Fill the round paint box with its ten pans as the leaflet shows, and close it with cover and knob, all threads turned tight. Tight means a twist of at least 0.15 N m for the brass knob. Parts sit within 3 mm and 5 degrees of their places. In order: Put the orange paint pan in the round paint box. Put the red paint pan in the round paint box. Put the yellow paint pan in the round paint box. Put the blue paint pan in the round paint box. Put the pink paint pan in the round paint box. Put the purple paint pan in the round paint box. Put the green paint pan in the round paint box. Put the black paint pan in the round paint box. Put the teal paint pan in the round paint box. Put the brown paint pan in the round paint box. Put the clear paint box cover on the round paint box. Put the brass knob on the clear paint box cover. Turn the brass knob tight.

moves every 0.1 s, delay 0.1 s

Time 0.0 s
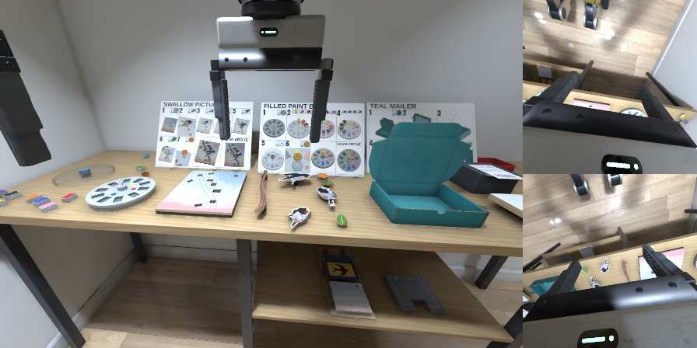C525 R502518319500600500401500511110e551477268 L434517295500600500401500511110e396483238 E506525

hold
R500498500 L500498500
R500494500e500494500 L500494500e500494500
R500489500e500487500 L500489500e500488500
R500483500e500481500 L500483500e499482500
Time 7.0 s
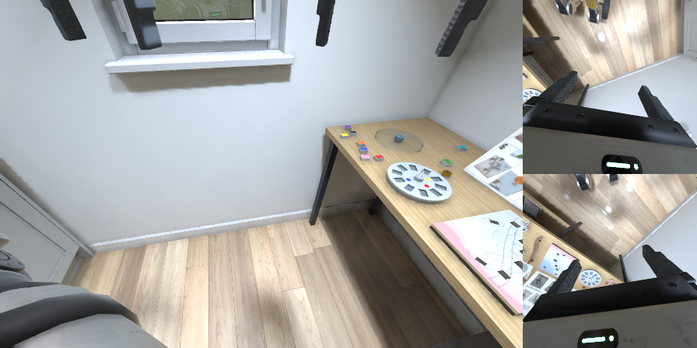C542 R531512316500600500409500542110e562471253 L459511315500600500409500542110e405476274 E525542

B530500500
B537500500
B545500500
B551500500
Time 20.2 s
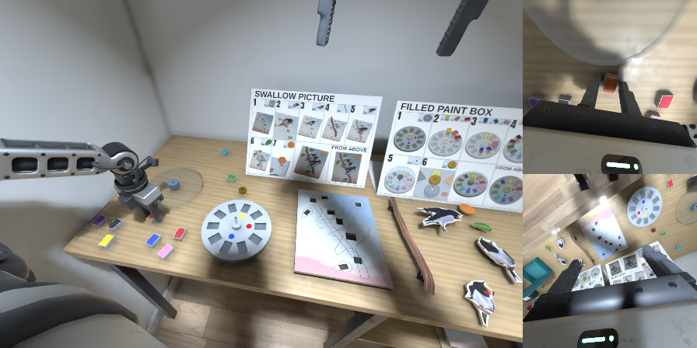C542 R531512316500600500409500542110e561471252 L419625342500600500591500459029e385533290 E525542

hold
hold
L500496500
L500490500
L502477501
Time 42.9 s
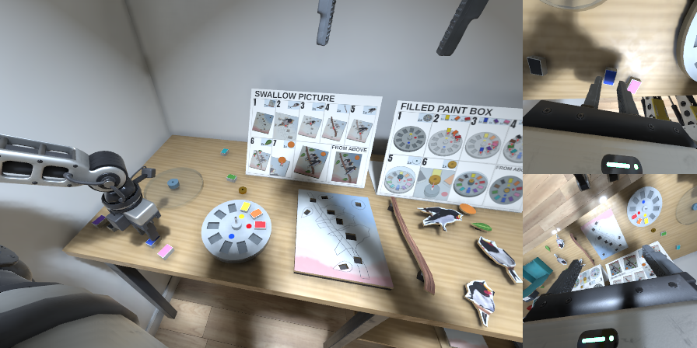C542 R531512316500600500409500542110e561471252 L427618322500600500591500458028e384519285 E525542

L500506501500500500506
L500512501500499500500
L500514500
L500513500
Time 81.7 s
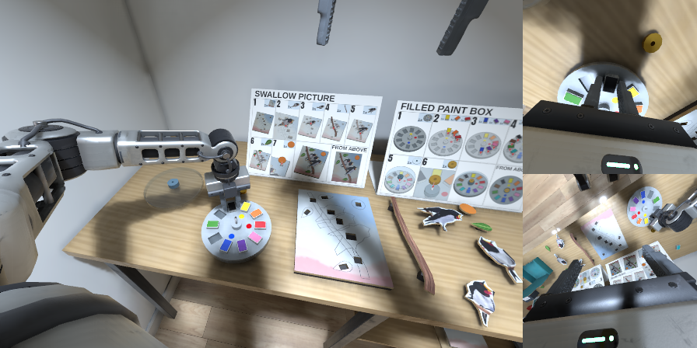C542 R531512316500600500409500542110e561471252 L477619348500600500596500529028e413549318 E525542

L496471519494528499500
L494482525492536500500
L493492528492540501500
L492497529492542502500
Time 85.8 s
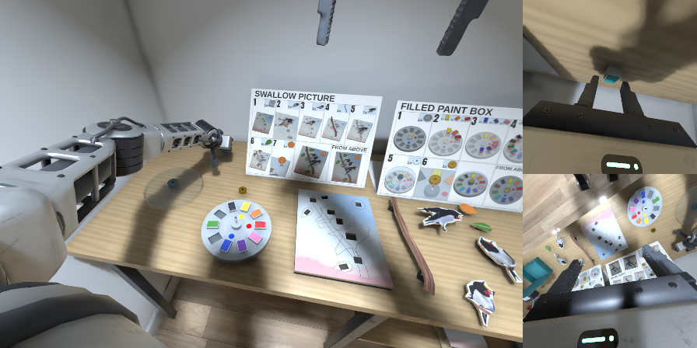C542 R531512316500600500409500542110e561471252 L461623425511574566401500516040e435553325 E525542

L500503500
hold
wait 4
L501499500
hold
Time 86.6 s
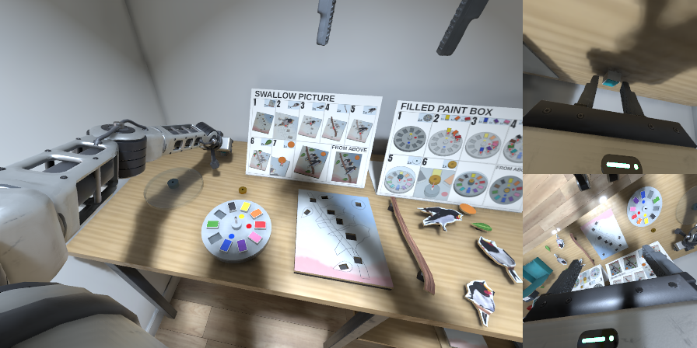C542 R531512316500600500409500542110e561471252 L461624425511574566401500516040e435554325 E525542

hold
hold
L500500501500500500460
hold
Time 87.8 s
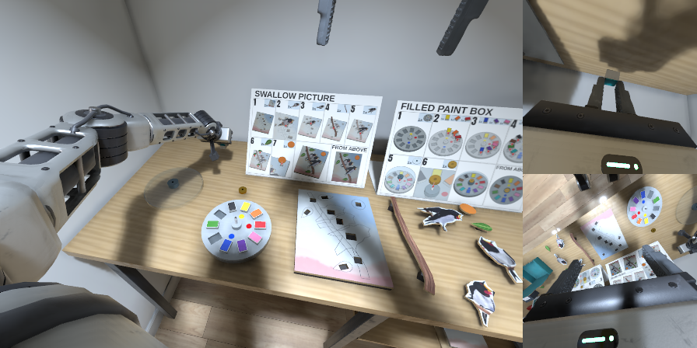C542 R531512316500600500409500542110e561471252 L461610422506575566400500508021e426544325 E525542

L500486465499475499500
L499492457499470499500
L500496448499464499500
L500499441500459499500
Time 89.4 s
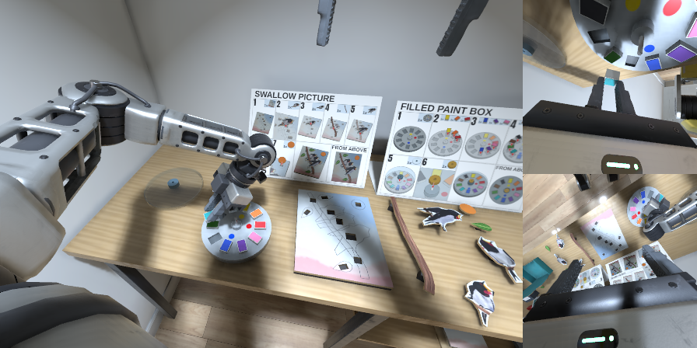C542 R532512316500600500409500542110e561471252 L466609325442577473551508414021e433537328 E525542

L503518485
L501511496
L501505500500500499500
hold
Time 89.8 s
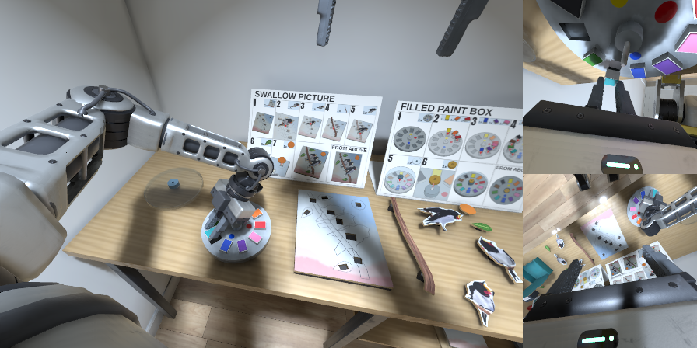C542 R531512316500600500409500542110e561471252 L467614322445577468558507419021e434539328 E525542

hold
L502501501
L503502501
L503505501
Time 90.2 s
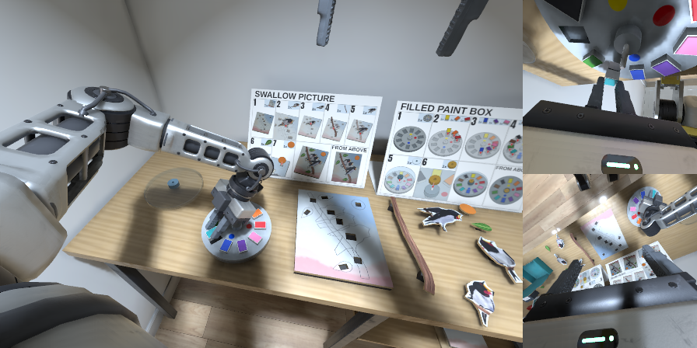C542 R531512316500600500409500542110e561471252 L468615322445577468558507419021e435540328 E525542

L501507502
L500507502
L500506500
L500504496
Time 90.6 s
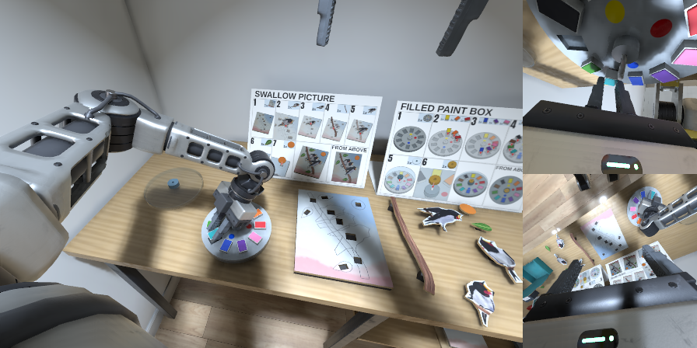C542 R531512316500600500409500542110e561471252 L468618322445577468558507419021e436541328 E525542

L499503493
L499503495497500500500
L500503498494500500500
L500504499493500500500
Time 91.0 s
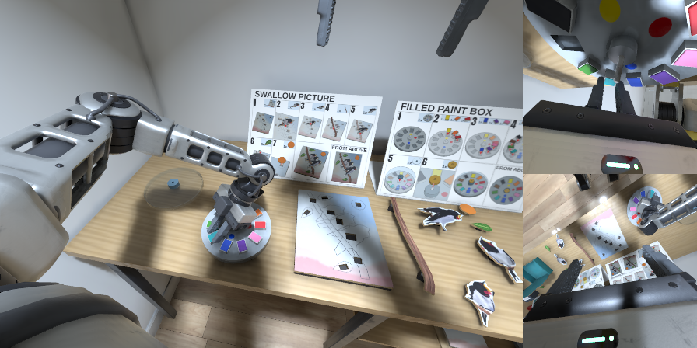C542 R531512316500600500409500542110e561471251 L468619321445576466558505419021e436542328 E525542

L500504500494500500500
hold
hold
L500501499499500499500
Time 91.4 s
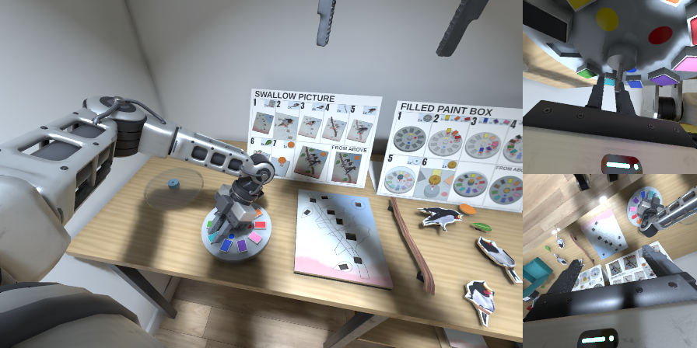C542 R531512316500600500409500542110e561471252 L468620322445574462558501418021e437543328 E525542

hold
hold
E498500
E484497
E458493
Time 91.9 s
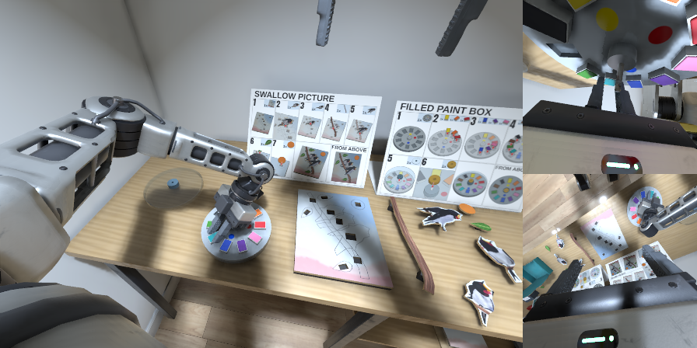C542 R530512316500600500409500540110e561471252 L467620321446574461559500419021e436543327 E524542

E425487
E393482
E367477
E352475
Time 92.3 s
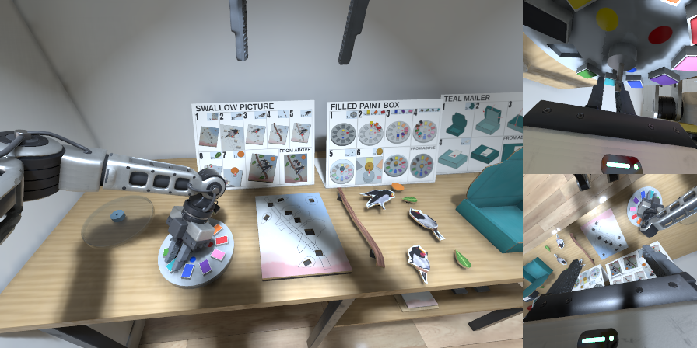C538 R495514321500600500400500503110e548473273 L435621301465574443585500448021e404545295 E502538

E349474
E357475
E377479
E407484
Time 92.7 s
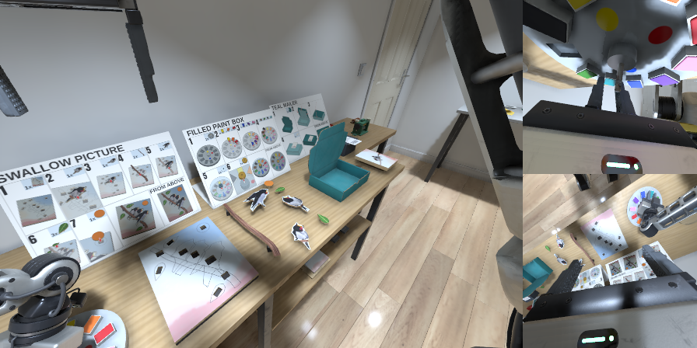C532 R444516300500600500417500444110e514475292 L406623249504574433600500507021e384547226 E466532

E443490
hold
hold
hold
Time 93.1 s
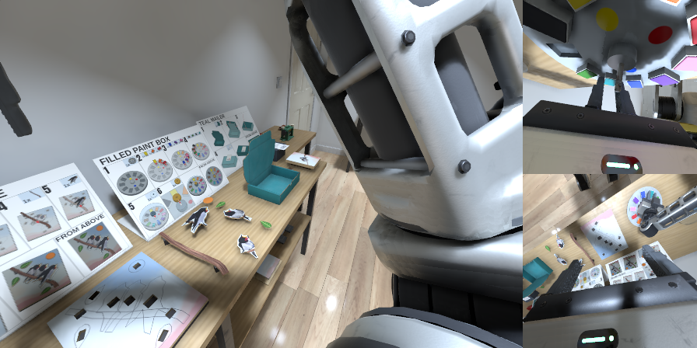C530 R431516288500600500429500429110e502476293 L403624230517574435597500526021e386548203 E455530

hold
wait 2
L501501500500500500510
L501501500500500500507
hold
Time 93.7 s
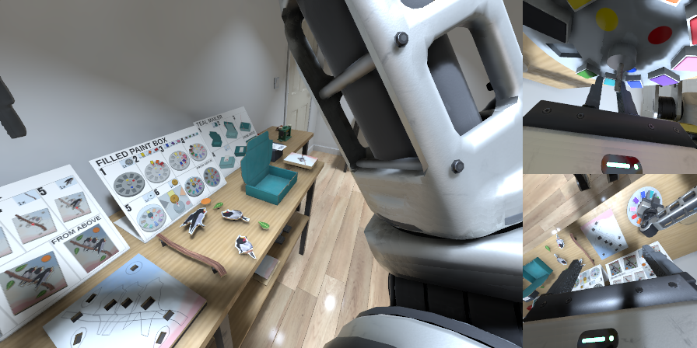C530 R431516287500600500430500429110e501476293 L404624230517574435597501526028e387548203 E455530

hold
hold
L499494500
L499486500501500500500
L500476502509500502500
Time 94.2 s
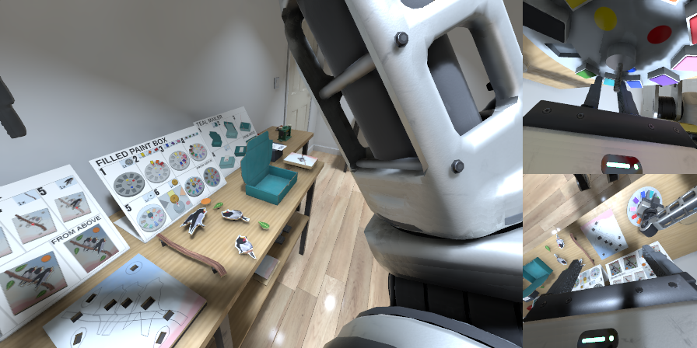C530 R431516287500600500429500429110e501476293 L403622230517574436597500526028e386546202 E455530

L499469504519500505500
L498473507529500508500
L498481508535500509500
L498487509536500509500
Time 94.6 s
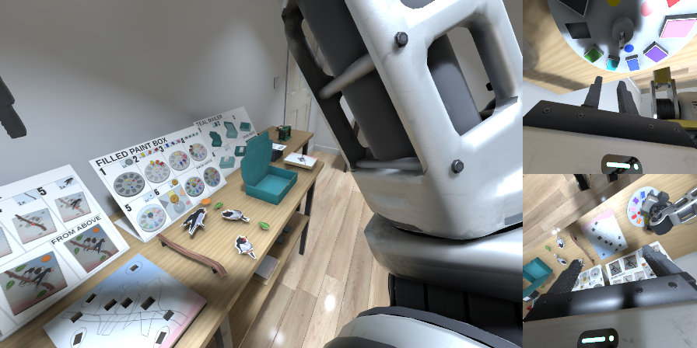C530 R431516287500600500430500429110e501476293 L403612232510592463597500526028e385538182 E455530

L498490508532500508500
L499494505520500505500
hold
L500501501501500500500
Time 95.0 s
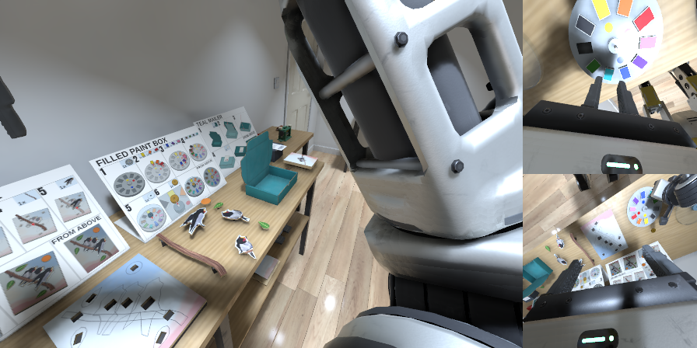C530 R431516287500600500430500429110e501476294 L402608235500600500597500526028e389537166 E455530

L500501501
hold
B495500494
B487500483
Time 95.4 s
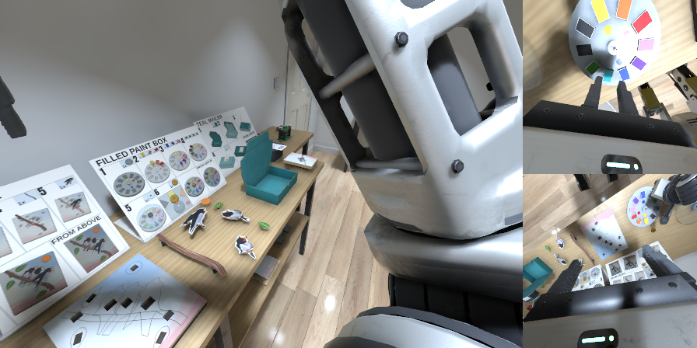C530 R431516287500600500429500429110e502476293 L402608235500600500597500526028e389537166 E455530

B476501469
B466501456
R502499500 L501499500 B457502445
B451503437
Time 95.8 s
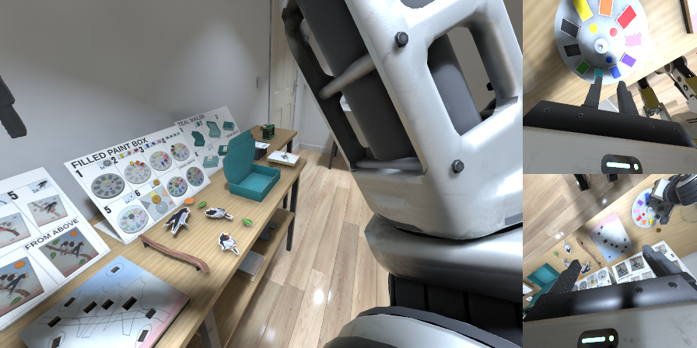C530 R431517287500600500429500429110e505476292 L402608235500600500597500526028e390537167 E455530

B446504430
L500500500 B443504425
B441504423
B442504424
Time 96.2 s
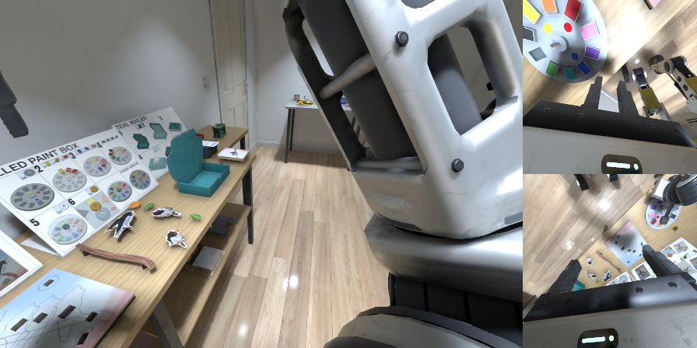C530 R431516288500600500430500429110e506475291 L402608235500600500597500526028e390537167 E455530

B444504428
B449503433
B455502441
B463502451
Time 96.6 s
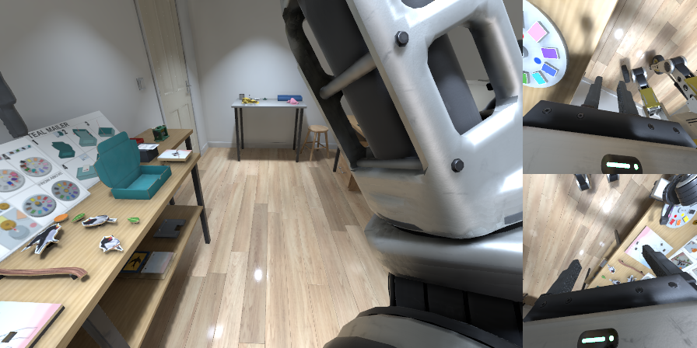C530 R431516288500600500430500429110e504476292 L402608235500600500597500526028e389537167 E455530

B472501463
L499501499 B482501476
R498501500 B492500490
B502500497
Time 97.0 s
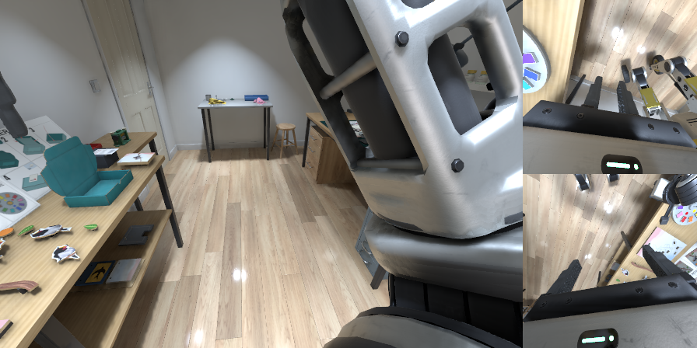C530 R431516288500600500430500429110e501476294 L402608235500600500597500526028e389537166 E455530

L499500500 B510500496
B516500491
B522499487
B528499484
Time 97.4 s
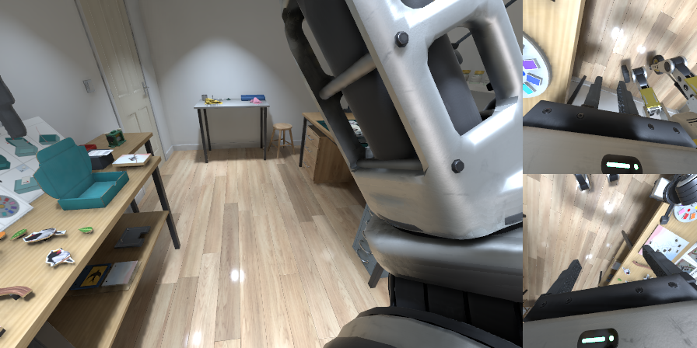C530 R431516287500600500429500429110e501476295 L402608235500600500597500526028e388537167 E455530

B535499480
B541499477
B546499474
B551499471
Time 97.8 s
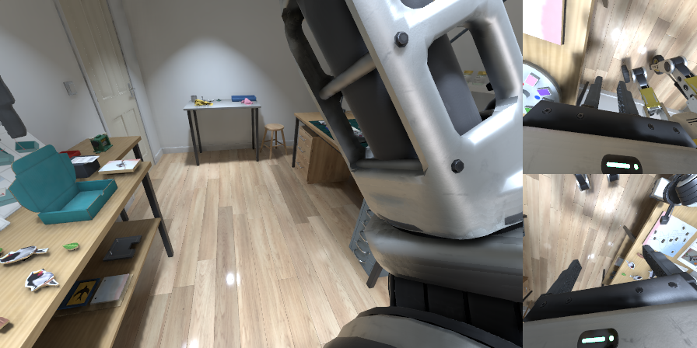C530 R431516287500600500430500429110e500476295 L402608235500600500597500526028e387537169 E455530

B556499468
B561498466
B564498464
B567498462
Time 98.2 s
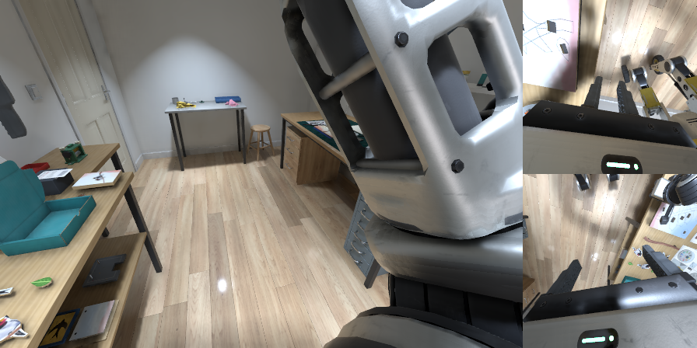C530 R431516287500600500430500429110e500476296 L402608235500600500597500526028e386537170 E455530

B570497460
B572497459
L500501501 B573497459
B574497459
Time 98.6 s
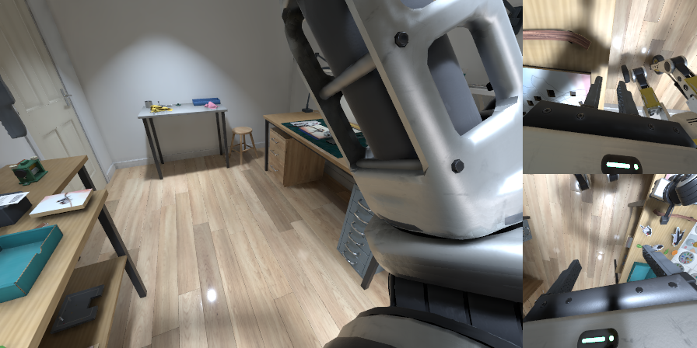C530 R431517287500600500429500429110e500476296 L402608235500600500597500526028e386537170 E455530

L500500500 B575497458
B574497458
B573498459
R501500500 B571498460
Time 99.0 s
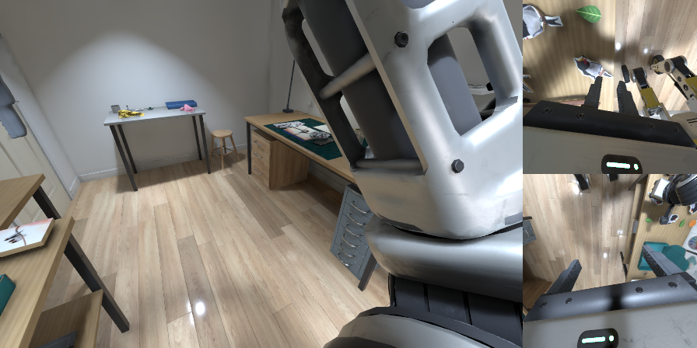C530 R431517287500600500429500429110e500476296 L402608235500600500597500526028e386537170 E455530

B568498461
B565497463
B562498465
B558498467
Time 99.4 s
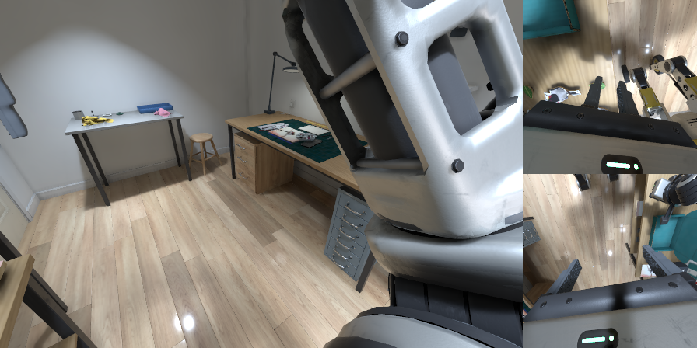C530 R431517288500600500429500429110e500476296 L402608235500600500597500526028e386537170 E455530

B554499470
B549499473
B543499475
B537499478
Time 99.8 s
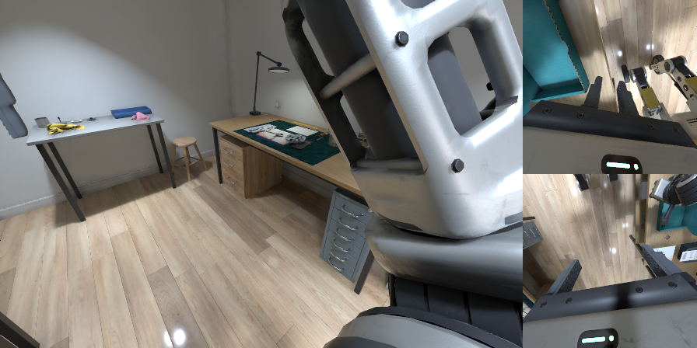C530 R431517288500600500429500429110e501476295 L402608235500600500597500526028e387537168 E455530

B532499482
R500499499 B525500486
L500500499 B518500490
B512500494
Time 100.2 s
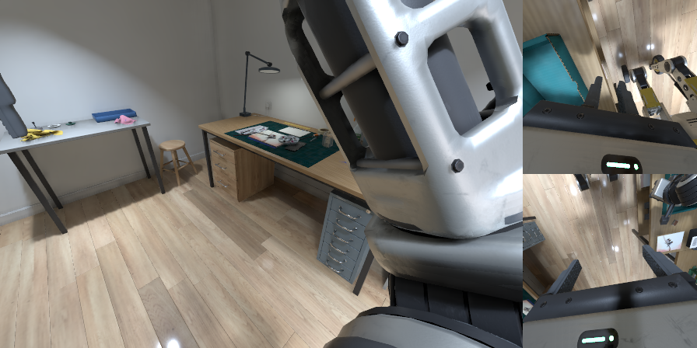C530 R431516288500600500429500429110e501476294 L402608235500600500597500526028e389537166 E455530

R501500498
hold
hold
hold
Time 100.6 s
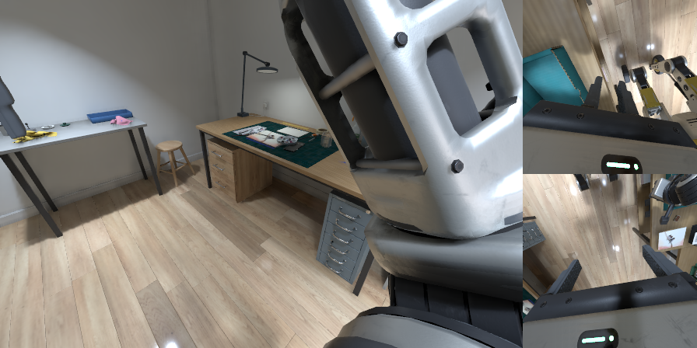C530 R431517287500600500429500429110e501476293 L402608235500600500597500526028e389537166 E455530

hold
E501500
E512502
E534504
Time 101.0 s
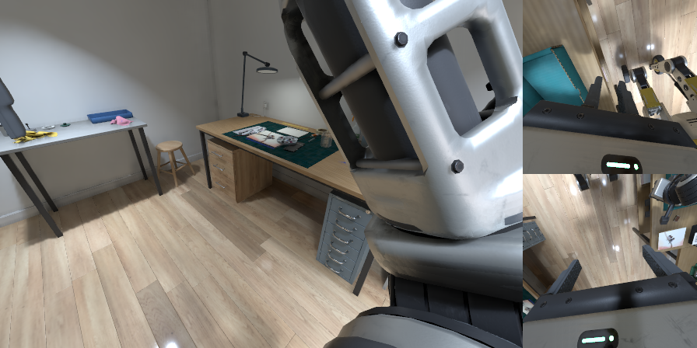C530 R431517288500600500429500429110e501476293 L402608235500600500597500526028e389537166 E455530

E564508
E595512
E623515
E644518
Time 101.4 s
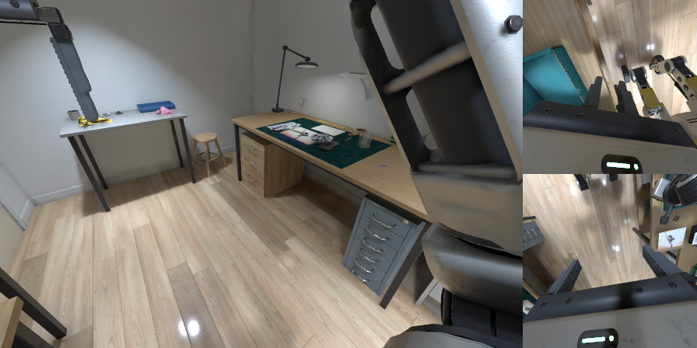C532 R450516305500600500413500451110e519475291 L408607262500600500600500498028e376537199 E471532

E657519
E662520
E658520
E646518
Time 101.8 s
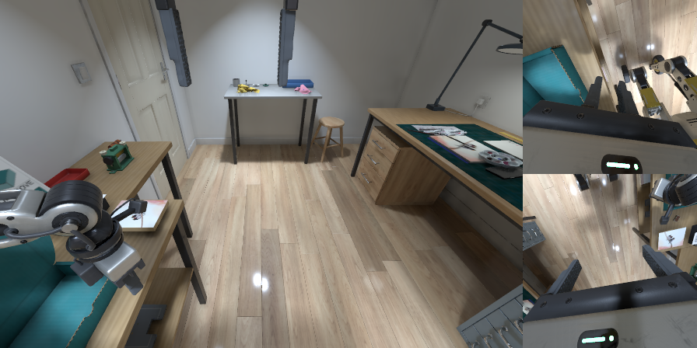C537 R507514320500600500401500516110e553473267 L448606312500600500578500437028e384535283 E509537

E625515
E598512
E565508
hold
